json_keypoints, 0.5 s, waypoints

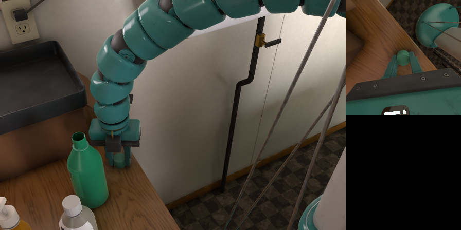R 305 342 17, 0 0 -100, -50 -87 0, 30. Camera -278 516 713, 64 -36 -68, -48 -88 0
{"arm": {"points": [304.4, 341.6, 136.7, 317.3, 363.3, 16.8, 292.3, 319.8, 16.7]}}

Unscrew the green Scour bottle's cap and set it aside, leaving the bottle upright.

{"arm": {"points": [303.0, 342.8, 136.0, 320.9, 373.2, 16.1, 286.1, 312.3, 16.0]}}
